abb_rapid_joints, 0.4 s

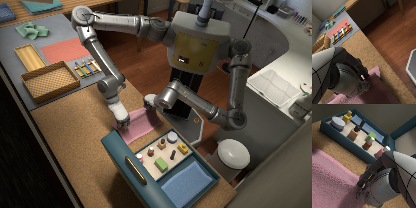R joints 85 81 -107 127 67 -22 22, 562 -254 75, 1 0 -100, 61 79 1, 2, tips 17 40 134, 25 60 134, 7 56 136, -11 47 60. L joints 63 19 -59 113 87 -77 -29, 417 -142 76, 0 0 -100, 60 80 0, 3, tips 19 -52 132, 26 -70 135, 7 -71 134, -11 -46 60. Torso joints 641. Base. Camera 1165 -20 1016, -64 -9 -76, -26 96 11
T_ROB_R: MoveAbsJ [85.1,81.5,-107.5,126.9,67.2,-22.4,21.8], vmax, fine, tool0;
T_ROB_R: g_MoveTo 1.8;
T_ROB_R: Set_thumb [16.8,40.1,134.3];
T_ROB_R: Set_index [25.2,60.0,134.3];
T_ROB_R: Set_middle [6.7,56.1,135.8];
T_ROB_R: Set_ring [-10.6,46.6,60.3];
T_ROB_L: MoveAbsJ [62.7,18.8,-58.8,113.4,87.2,-76.6,-28.8], vmax, fine, tool0;
T_ROB_L: g_MoveTo 2.6;
T_ROB_L: Set_thumb [18.9,-51.8,132.4];
T_ROB_L: Set_index [26.2,-69.8,135.2];
T_ROB_L: Set_middle [6.6,-71.4,134.2];
T_ROB_L: Set_ring [-10.8,-46.2,60.2];
Set_torso [641.0];
Set_base [0.0,0.0,0.0];

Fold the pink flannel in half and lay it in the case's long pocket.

T_ROB_R: MoveAbsJ [97.6,86.0,-104.8,129.4,89.3,-30.7,10.1], vmax, fine, tool0;
T_ROB_R: g_MoveTo 0.0;
T_ROB_R: Set_thumb [17.8,51.7,131.2];
T_ROB_R: Set_index [24.8,57.6,133.5];
T_ROB_R: Set_middle [6.0,48.0,131.8];
T_ROB_R: Set_ring [-10.6,46.7,60.3];
T_ROB_L: MoveAbsJ [69.7,20.1,-51.9,116.9,92.3,-79.4,-18.2], vmax, fine, tool0;
T_ROB_L: g_MoveTo 0.2;
T_ROB_L: Set_thumb [18.8,-57.5,130.5];
T_ROB_L: Set_index [24.8,-64.2,133.9];
T_ROB_L: Set_middle [6.5,-70.1,133.8];
